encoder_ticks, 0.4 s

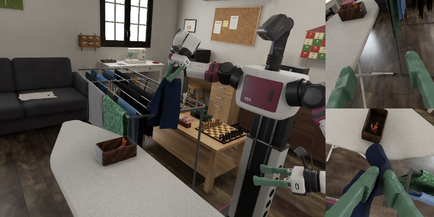R joints 52 72 119 -103 112 40, 424 -289 1197, 62 -2 -79, 3 -100 4, 4. L joints 9 44 84 -67 79 -82, 423 228 989, 25 -91 -34, -97 -26 0, 71. Torso joints 772. Camera 1081 482 1413, -60 -72 -34, -79 61 8
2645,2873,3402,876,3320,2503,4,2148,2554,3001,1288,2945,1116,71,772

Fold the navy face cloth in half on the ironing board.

2617,2608,3422,798,3324,2292,5,2148,2554,3000,1289,2946,1115,71,772
